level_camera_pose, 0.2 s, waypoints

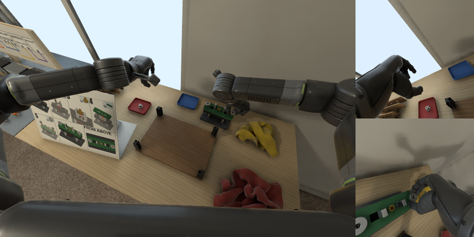R 258 525 393, 0 100 0, 98 0 21, 19, tips 14 30 124, 24 63 125, 6 65 126, -10 41 58, -21 40 52. L -111 372 450, 8 93 35, -24 36 -90, 26, tips 15 -18 125, 15 -75 126, 6 -43 74, -10 -40 66, -21 -39 60. Base. Head 2 55. Camera 624, 0 83 56, 100 0 0
R565631348500600500598500521019t500500500i500500500m500500500r500500500l500500500 L472593362508593535476536410026t500500500i500500500m500500500r500500500l500500500 B500500500 E500500

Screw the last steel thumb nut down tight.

R565631348500600500598500521020t500499500i500501500m500501500r500500501l500500501 Lm500500499r500500499
